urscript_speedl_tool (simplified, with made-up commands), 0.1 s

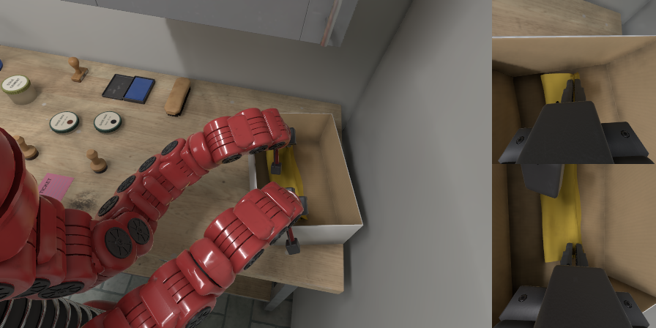R 179 676 324, 37 83 41, 92 -38 -6, 6. L 169 679 526, 34 81 47, 94 -34 -8, 3. Camera 1599, 6 83 55, 100 -7 0

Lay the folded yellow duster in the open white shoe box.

right: speedl(in_tool([0.001, -0.006, 0.003, 0.00, 0.00, 0.00]), a=5)
right: rq_move(240)
left: speedl(in_tool([-0.005, -0.004, 0.005, 0.00, 0.00, 0.00]), a=5)
left: rq_move(254)
